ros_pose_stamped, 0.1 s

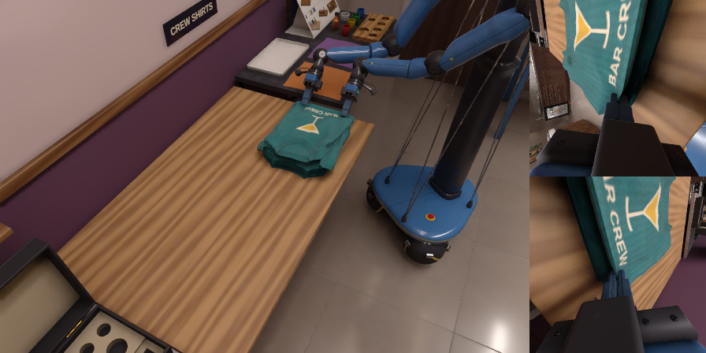R 645 -261 88, 56 48 -67, 50 44 74, 5. L 521 -117 86, 56 49 -67, -51 -44 -74, 4. Base. Camera 1332 1124 1144, -23 -67 -70, -93 36 -3
right_pose: {position: {x: 0.6451, y: -0.2614, z: 0.0880}, orientation: {x: 0.378, y: 0.832, z: 0.369, w: 0.171}}
right_gripper: {position: 0.0048}
left_pose: {position: {x: 0.5205, y: -0.1175, z: 0.0856}, orientation: {x: -0.832, y: 0.380, z: -0.167, w: 0.368}}
left_gripper: {position: 0.0044}
base: {forward: 0.0000, left: 0.0000, turn_left: 0.000}

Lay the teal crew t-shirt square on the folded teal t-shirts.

right_pose: {position: {x: 0.6453, y: -0.2615, z: 0.0876}, orientation: {x: 0.378, y: 0.832, z: 0.369, w: 0.172}}
right_gripper: {position: 0.0258}
left_pose: {position: {x: 0.5208, y: -0.1176, z: 0.0863}, orientation: {x: -0.833, y: 0.380, z: -0.166, w: 0.367}}
left_gripper: {position: 0.0264}
base: {forward: -0.0002, left: -0.0001, turn_left: 0.000}
